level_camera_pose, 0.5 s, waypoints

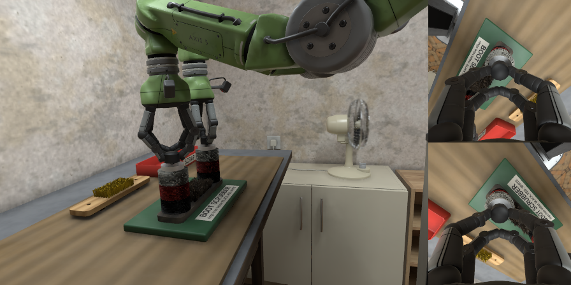R -43 118 703, 0 100 0, 41 0 -91, 21, tips 18 -18 145, 18 19 145, -18 3 140, -18 -6 141. L -92 118 558, 0 100 0, -97 0 -23, 21, tips 19 18 145, 18 -19 145, -18 -5 140, -18 4 140. Base. Camera 267, -1 18 98, 100 6 0
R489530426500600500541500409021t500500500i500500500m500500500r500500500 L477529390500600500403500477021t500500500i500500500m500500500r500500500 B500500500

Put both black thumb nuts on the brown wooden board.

R494529423500600500600500506006t500533481i500454470m500470478r500531478 L474529386500600500486500401006t500461476i500551461m500535472r500463471
